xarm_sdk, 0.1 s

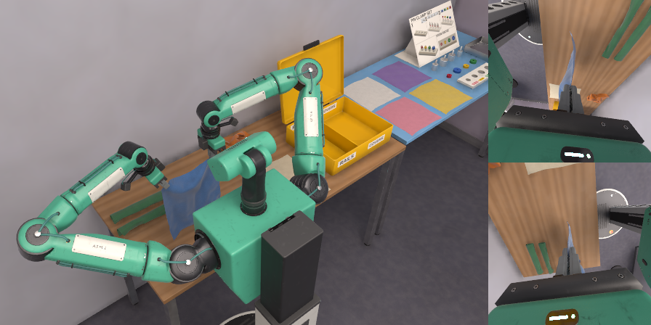R 403 -86 373, 0 -1 -100, -100 1 0, 2. L 400 119 373, 1 -43 -90, 100 0 1, 2. Base. Camera -689 591 1519, 59 -44 -67, -61 -79 -1
right.set_servo_cartesian([403.4, -86.2, 373.1, -179.8, -0.4, -90.4])
right.set_gripper_position(15)
left.set_servo_cartesian([400.0, 119.4, 373.0, 179.3, 25.2, 89.5])
left.set_gripper_position(16)
base.move(0.0, 0.0, 0.0)

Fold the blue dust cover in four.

right.set_servo_cartesian([403.4, -86.3, 373.1, -179.8, -0.5, -90.4])
right.set_gripper_position(2)
left.set_servo_cartesian([400.0, 119.3, 373.0, 179.4, 25.2, 89.5])
left.set_gripper_position(0)
base.move(0.1, 0.1, 0.0)
